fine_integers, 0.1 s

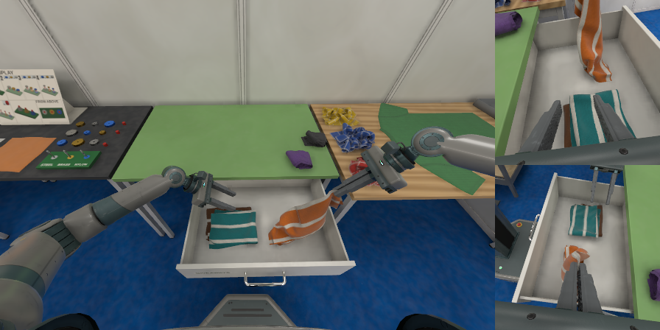R 468 -298 965, -1 58 -81, 100 2 0, 3. L 531 64 799, 2 -74 -67, -100 -2 0, 58. Base. Head 0 48. Camera 133 -1 1470, 67 0 -75, 0 -100 0
46827,-29755,96473,-18457,-18810,-5881,322,53141,6425,79858,17467,-17151,7798,5840,0,0,0,12,8378

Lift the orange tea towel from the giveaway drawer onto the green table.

46829,-29764,96476,-18456,-18821,-5865,37,53142,6423,79860,17464,-17147,7801,5840,-7,-5,-3,14,8377
